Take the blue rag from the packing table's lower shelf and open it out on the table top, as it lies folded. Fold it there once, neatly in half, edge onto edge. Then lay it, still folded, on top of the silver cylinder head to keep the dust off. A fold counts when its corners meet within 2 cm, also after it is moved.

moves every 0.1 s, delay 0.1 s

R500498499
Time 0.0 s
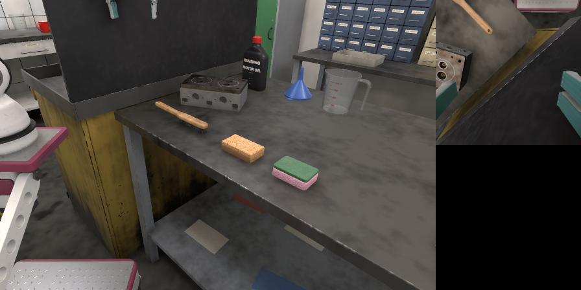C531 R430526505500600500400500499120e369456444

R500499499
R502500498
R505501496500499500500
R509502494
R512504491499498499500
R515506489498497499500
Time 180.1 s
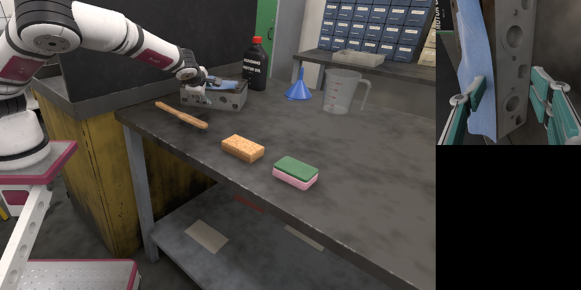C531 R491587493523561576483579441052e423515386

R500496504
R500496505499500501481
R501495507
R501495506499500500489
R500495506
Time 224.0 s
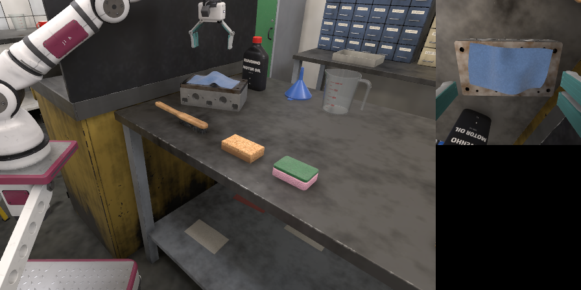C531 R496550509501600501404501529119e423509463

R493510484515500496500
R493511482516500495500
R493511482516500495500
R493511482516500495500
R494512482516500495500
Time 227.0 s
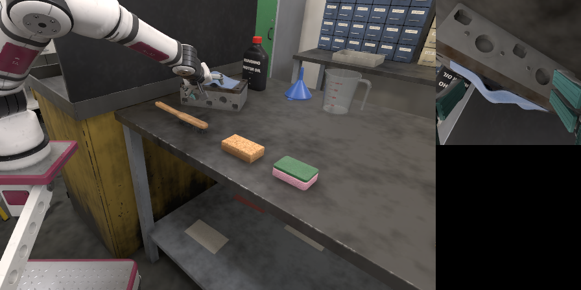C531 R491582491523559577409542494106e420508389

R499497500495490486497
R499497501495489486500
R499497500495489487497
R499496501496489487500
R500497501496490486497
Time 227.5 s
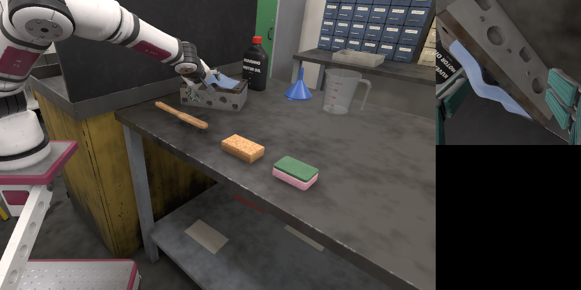C531 R491582492522561577426562472095e420510388

R500497501495490486500
R499497501495489486497
R499497501495489487500
R500498501496490487496
R500497503496490486500
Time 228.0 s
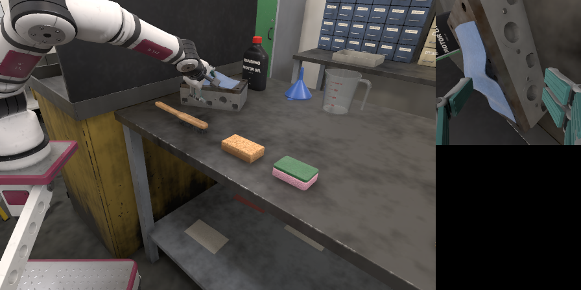C531 R491581493522562576452574453089e421511387

R500497504495490486495
R501499509496491488500
R503501513497492491500
R504507514498495495500
R503511512
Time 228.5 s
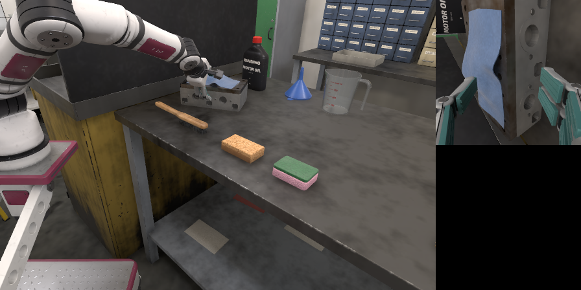C531 R492582497523562575480579442080e423514389

R501512507
R500509502500501500497
R499505499
hold
R499498499
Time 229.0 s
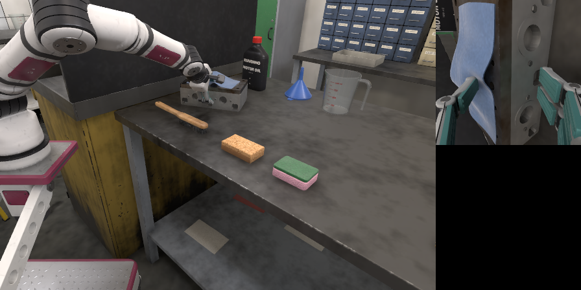C531 R493588500523562575481578441077e427516392

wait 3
R499499500
R499500500
R499501500
R500501499
R500502499
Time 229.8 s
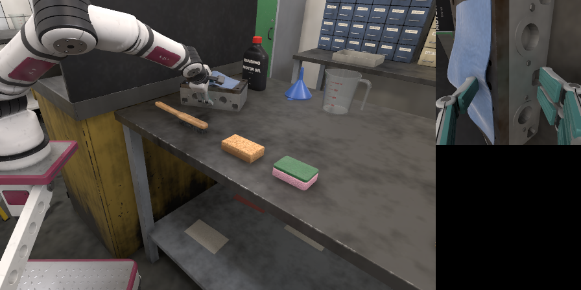C531 R493588501523562575481578441077e427517392

R499502499
R499501500
R499502499
R499498499
hold
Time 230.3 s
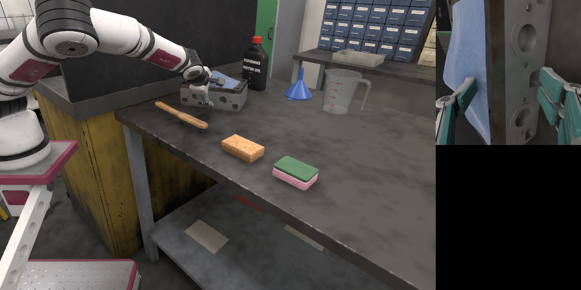C531 R493590501523562575482579441078e428518392

hold
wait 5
R499499499
R498500498
R498500496
R497500493
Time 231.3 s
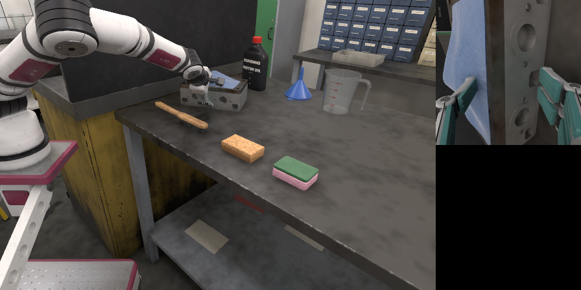C531 R493590500523562575481578441078e428518392

R497500491500499500500
R496500490
R496500490
R496500490
R496500490
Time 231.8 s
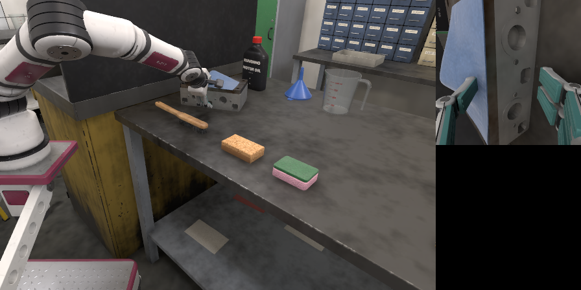C531 R492590496523562575482579441078e426519388

R496500491
R496500492
hold
hold
hold
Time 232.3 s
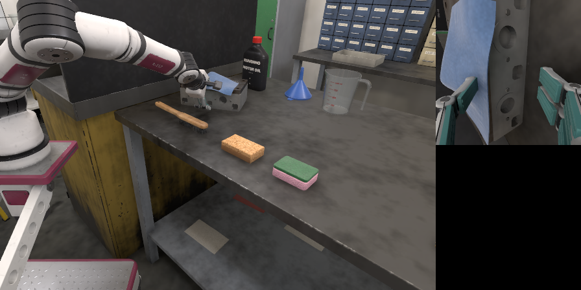C531 R491590492523561576482579441078e424519384

hold
R499497500499500500496
R499493502498501500486
R500490503
R500492503499500501483
R501491504
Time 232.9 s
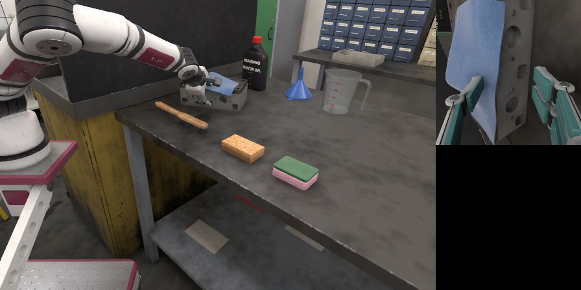C531 R491587493523563574481578440061e423516386

R500492504500500500482
R501491505
R501490505500500500484
R501489505
R500489504500500500487
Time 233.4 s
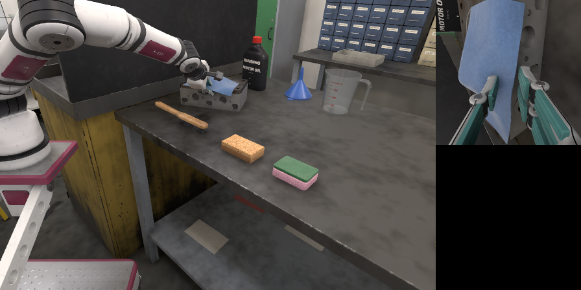C531 R492583496523563575481578440024e423514388

R500491504
R501493503
R500495502
hold
hold
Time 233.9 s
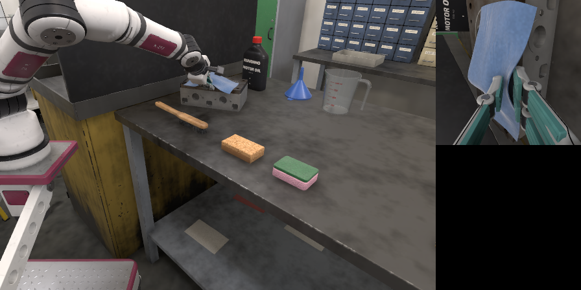C531 R492580498523563574481578440013e423512390

R500498499500500500487
hold
hold
hold
hold
hold
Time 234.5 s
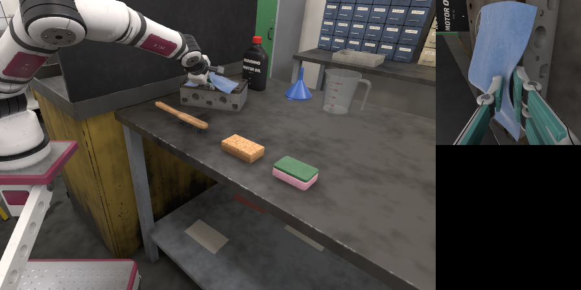C531 R492580498523563574481578440009e423512390

hold
hold
hold
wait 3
R499491501498500500500
R500482504496499500500
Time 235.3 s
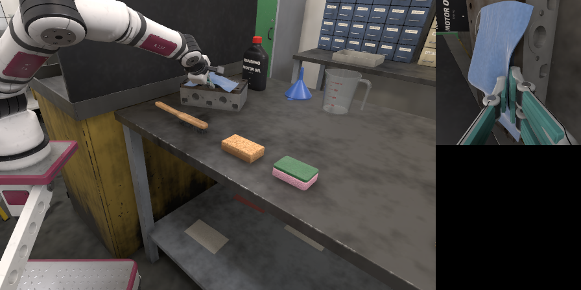C531 R492580498523563574481578440002e423512390

R500471507494499501500
R501464507493500502500
R501460507492500503500
R502458506493500502500
R502458505494501502500
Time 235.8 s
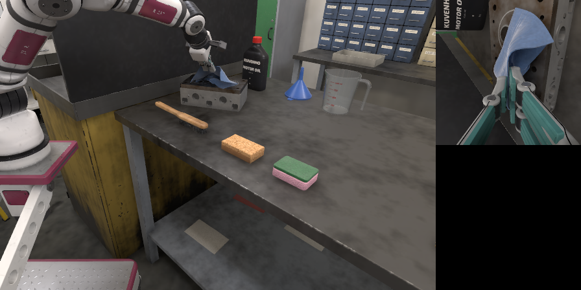C531 R493563502520572566479569431002e419501401

R502459503494501502500
R502459502495501501500
R502459501496501501500
R502458499496501501500
R503461496495502501500
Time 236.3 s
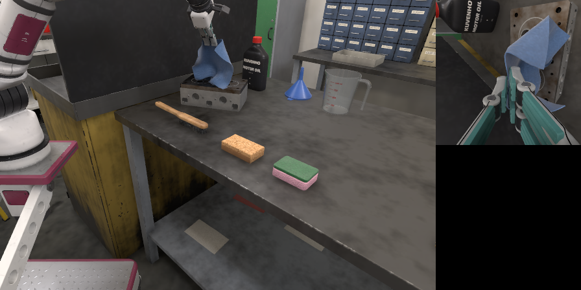C531 R495541503519579558476561425002e414493412

R503466486496505501500
R504473474497508501500
R505484464499510501500
R505493461500511501500
R505498459500512500500
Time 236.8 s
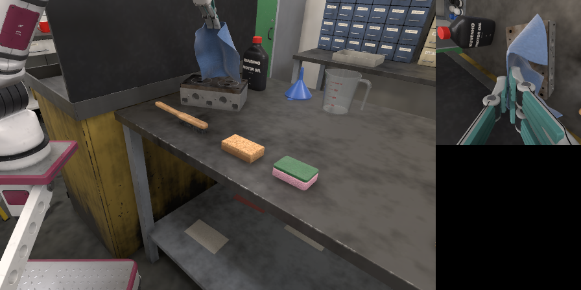C531 R498527491525582551465557426002e409489415

R505500460499512500500
R508503459499511500500
R511506460500511500500
R514509463500511500500
R515510465500511500500
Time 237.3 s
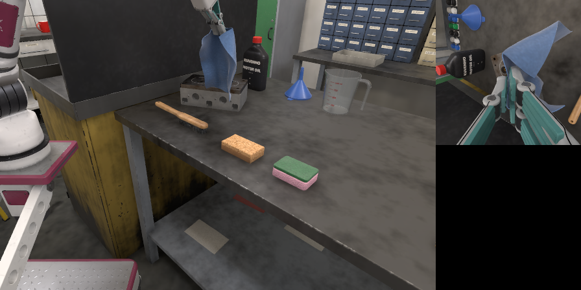C531 R503530469535582544449557435002e401485408

R517512465500511500500
R517512466500511500500
R515511469500510500500
R513509473500508500500
R510506480500506500500
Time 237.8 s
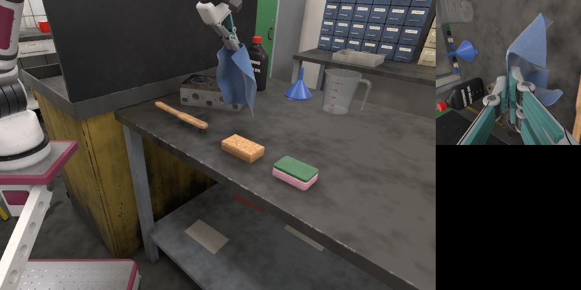C531 R512537452543582537438557446002e402486404

R506504486500505500500
R502501493
R500499497
hold
hold
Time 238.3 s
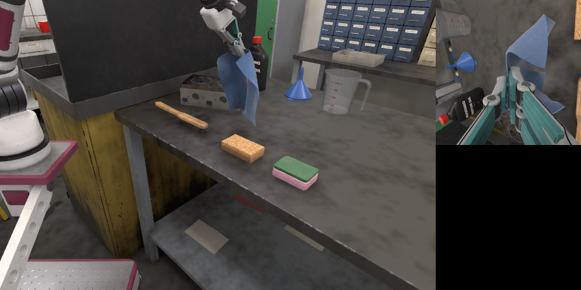C531 R515539447545582535435557450002e403487403

hold
hold
hold
hold
hold
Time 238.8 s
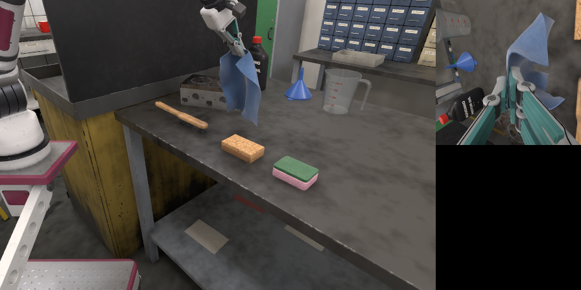C531 R515539447545582535435557450002e403487403

hold
hold
hold
hold
hold
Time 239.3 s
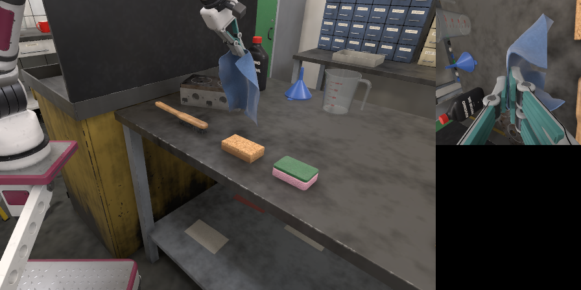C531 R515539447545582535435557450002e403487403

hold
hold
hold
hold
hold
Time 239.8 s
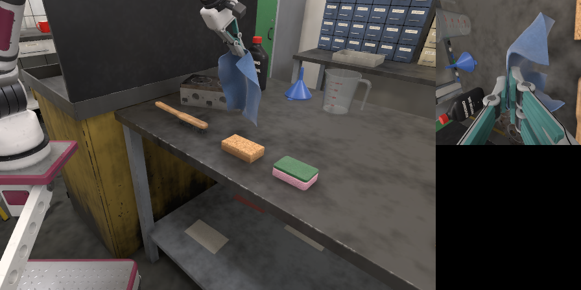C531 R515539447545582535435557450002e403487403

hold
hold
hold
hold
hold
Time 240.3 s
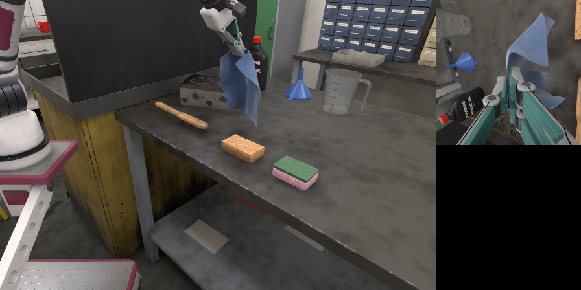C531 R515539447545582535435557450002e403487403

hold
hold
hold
hold
hold
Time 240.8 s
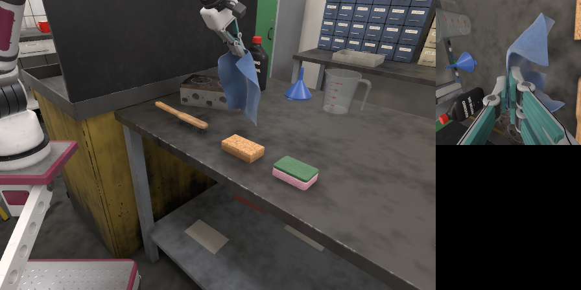C531 R515539447545582535435557450002e403487403

hold
hold
hold
hold
R497505498498500502500
R496513497497500504500
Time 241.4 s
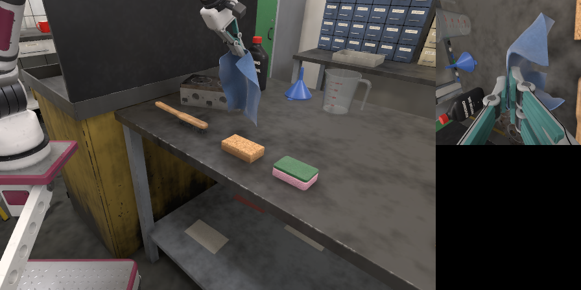C531 R515539447544583534435556449002e403487403

R496520496495500507500
R497524497494501508500
R503525502493501509500
R509522508493500509500
R515519512494500508500
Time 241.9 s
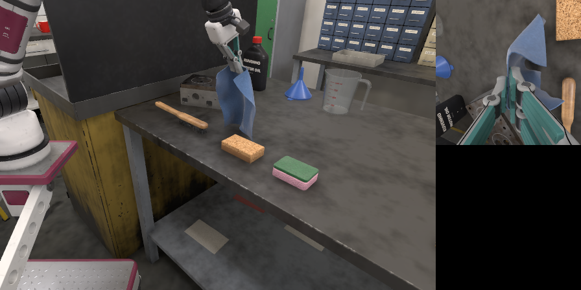C531 R515552447532591525427541445002e409491406

R517517513495500506500
R518516513495500505500
R518515513496500504500
R518517513498500503500
R517517512
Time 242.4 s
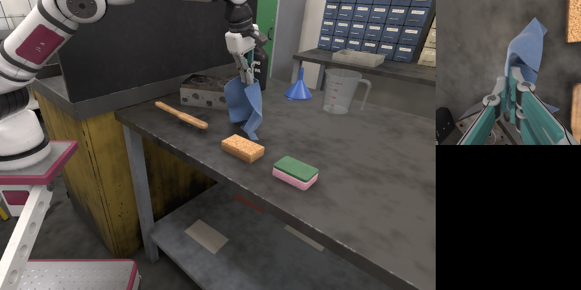C531 R525562455522596517424527441002e426504418

R516517512499501501500
R516517513
R517518513
R517518512500500499500
R517518513502500497500
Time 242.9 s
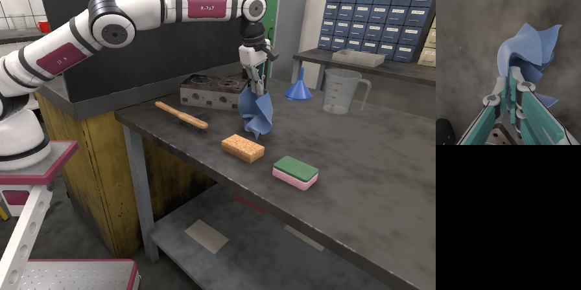C531 R534573462520597516423526442002e437519428

R517518512503500496500
R516518511503500495500
R516518513504500494500
R517518512504500494500
R516518511505500494500
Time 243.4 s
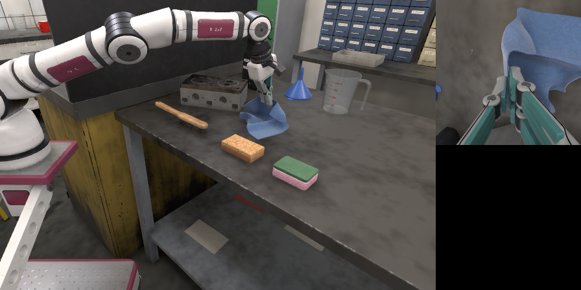C531 R544584469528594521426535443002e442530433

R515517511505500494500
R514514510504500494500
R511511509503500495500
R508507506503500496500
R504502503
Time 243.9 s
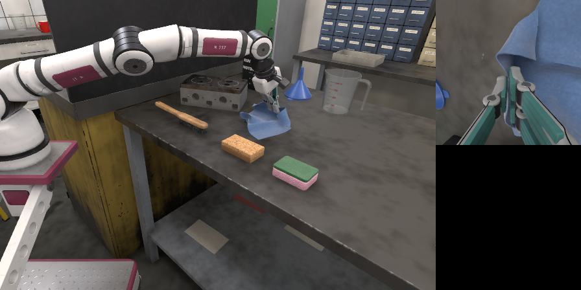C531 R552593475536589527429546446002e445538435

R501500500
hold
hold
hold
hold
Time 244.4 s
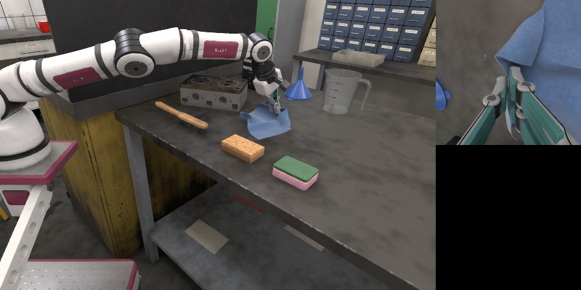C531 R553594476537588529430547446002e445540435

hold
hold
hold
hold
hold
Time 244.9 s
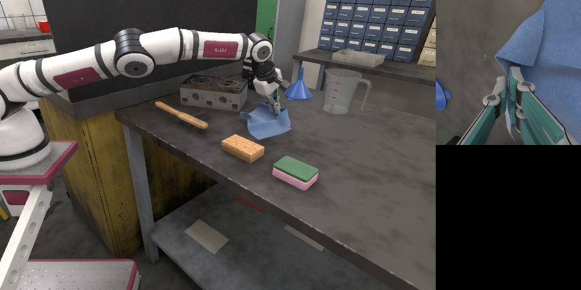C531 R553594476537588528430547446002e445540435

hold
hold
R497489498
R494480496
R491469494
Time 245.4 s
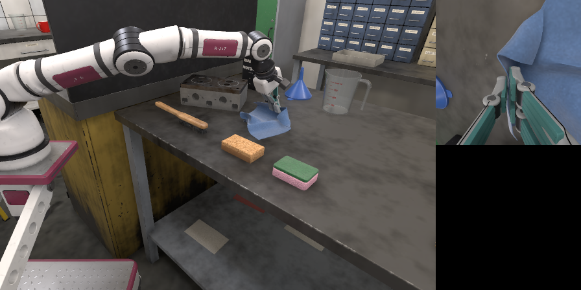C531 R552591475537588528430547446002e445539435

R489463493
R488459491499500501500
R486460490499500502500
R484461489499500502500e492480492
R483462488498500502500e491482492
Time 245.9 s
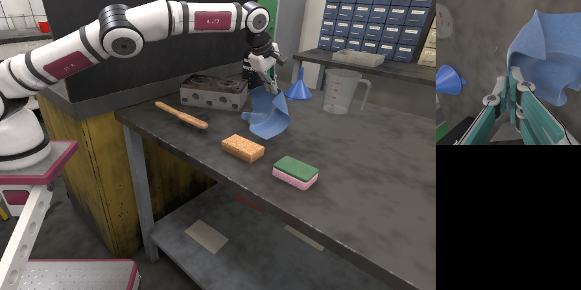C531 R546572471536589527429545446002e440526431

R481464487498500503500e491482495
R479463487498500503500e491480496
R479465485498500503500e490480495
R478467485497500504500e489482496
R476469483497500504500
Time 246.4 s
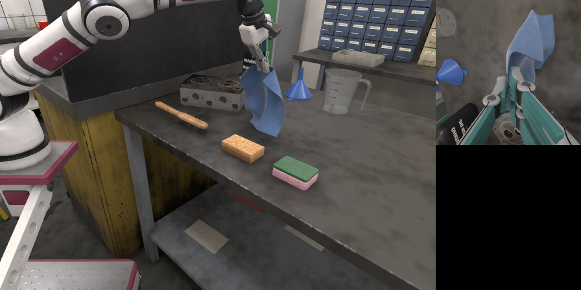C531 R536553464532592523427539444002e434515427

R473472481497500504500
R470477480497500504500
R468481478497500505500
R467486477497500505500
R467490477497500505500
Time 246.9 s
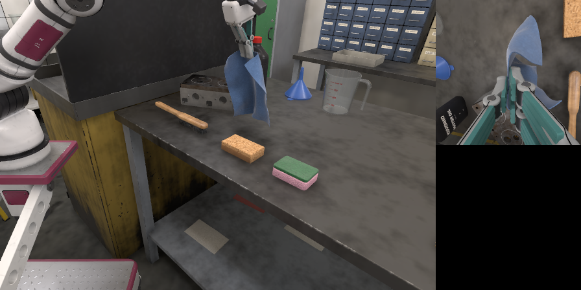C531 R520541453525595518424530442002e424501420

R470492479497500504500
R474493482498500504500
R481495487498500503500
R487496491
R493497495
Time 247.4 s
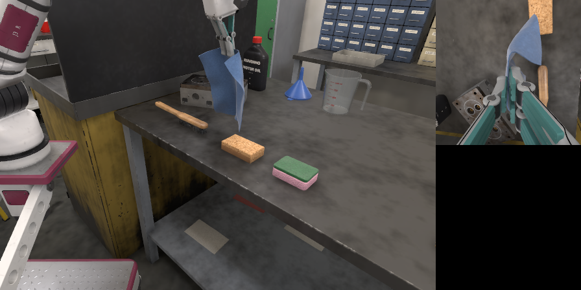C531 R507538444519597514423523441002e412491414

R497497498500500501500
hold
hold
hold
hold
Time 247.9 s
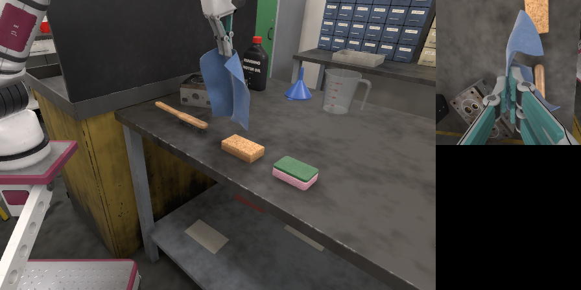C531 R506538443518597513422522441002e411490413

hold
hold
hold
hold
hold
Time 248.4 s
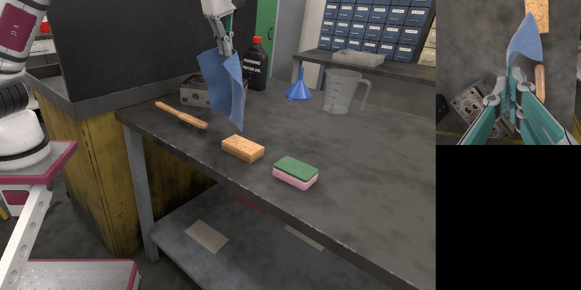C531 R506538443518597513422522441002e411490413

hold
hold
hold
hold
hold
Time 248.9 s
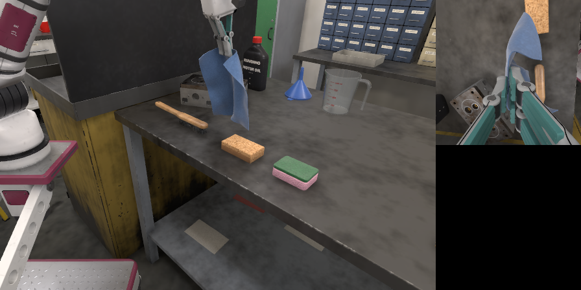C531 R506538443518597513422522441002e411490413

hold
hold
hold
hold
hold
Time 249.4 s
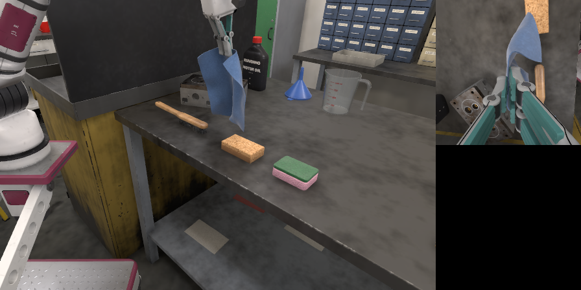C531 R506538443518597513422522441002e411490413

hold
hold
hold
R499506499
R499515499499499501500
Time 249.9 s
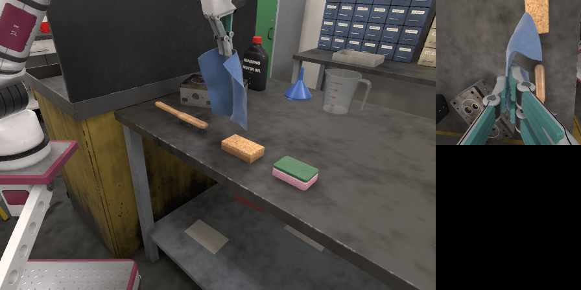C531 R506538443518597513422522441002e411490413

R500522499
R502525501499500502500
R508521507498500502500
R516514513498500502500
R521509515498500502500
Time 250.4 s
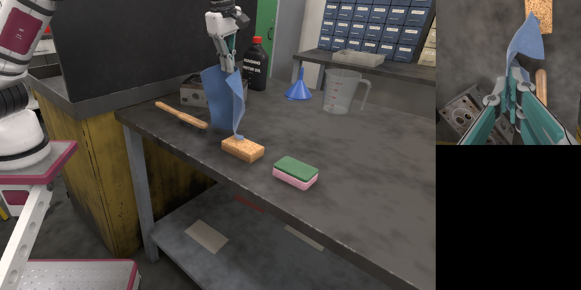C531 R509550446515598511422518440002e415493414

R522507517499500502500
R523505517500500500500
R523504517501500498500
R523504517501500497500
R523504517502500497500
